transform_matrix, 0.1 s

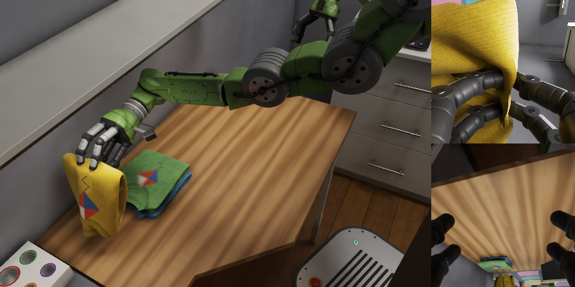R 512 -166 181, -4 53 -85, -100 -8 0, 95, tips 18 -56 147, 18 55 147, -18 55 147, -18 -55 147. L 468 649 218, -31 92 -23, -7 22 97, 0, tips 18 9 144, 18 -5 142, -18 -6 142, -18 10 145. Base. Camera -162 801 802, 57 -46 -68, -65 -75 -4
right matrix: 0.070 -0.997 -0.040 0.512 -0.847 -0.080 0.526 -0.166 -0.528 -0.003 -0.849 0.181; gripper: 0.095; thumb: 0.018 -0.056 0.147; index: 0.018 0.055 0.147; middle: -0.018 0.055 0.147; ring: -0.018 -0.055 0.147
left matrix: -0.947 -0.070 -0.313 0.468 -0.321 0.216 0.922 0.649 0.003 0.974 -0.227 0.218; gripper: 0.000; thumb: 0.018 0.009 0.144; index: 0.018 -0.005 0.142; middle: -0.018 -0.006 0.142; ring: -0.018 0.010 0.145
base: 0.000 0.000 0.000

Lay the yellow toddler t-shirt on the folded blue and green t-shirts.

right matrix: 0.072 -0.997 -0.041 0.512 -0.846 -0.082 0.527 -0.166 -0.528 -0.003 -0.849 0.181; index: 0.018 0.054 0.147
left matrix: -0.947 -0.077 -0.311 0.468 -0.321 0.231 0.919 0.648 0.001 0.970 -0.244 0.213; thumb: 0.019 -0.018 0.127; index: 0.018 0.028 0.118; middle: -0.018 0.028 0.118; ring: -0.018 -0.030 0.116
